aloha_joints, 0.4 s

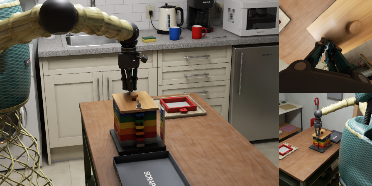R joints 111 33 67 113 103 74 -71, 655 -37 220, 0 0 -100, -56 -83 0, 11. Torso joints 681. Base. Camera 900 -1758 771, -11 94 -32, 99 11 -2
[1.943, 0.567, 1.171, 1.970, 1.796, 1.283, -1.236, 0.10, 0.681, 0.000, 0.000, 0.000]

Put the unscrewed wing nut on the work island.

[1.951, 0.550, 1.198, 1.921, 1.827, 1.315, -1.238, 0.00, 0.681, 0.000, 0.000, 0.000]
